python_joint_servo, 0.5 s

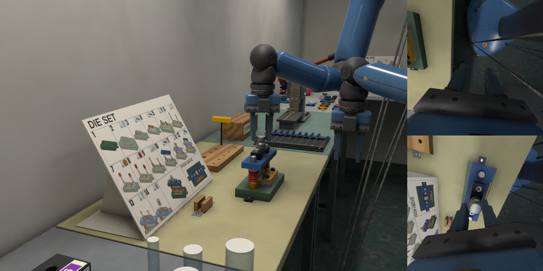R joints -35 9 100 0 -109 -62, 412 15 162, 0 0 -100, -99 -13 0, 33. L joints -51 -31 130 0 -99 125, 183 88 132, 0 0 -100, -96 29 0, 44. Torso joints 807. Base. Camera 440 1158 450, 12 -96 -25, -99 -12 0
right.servo_j([-0.606, 0.153, 1.746, 0.004, -1.897, -1.089])
right.gripper.move(0.033)
left.servo_j([-0.898, -0.543, 2.273, -0.002, -1.728, 2.176])
left.gripper.move(0.044)
torso.move(0.807)
base.move(0.000, 0.000, 0.000)

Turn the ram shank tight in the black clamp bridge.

right.servo_j([-0.608, 0.150, 1.746, -0.002, -1.893, -2.262])
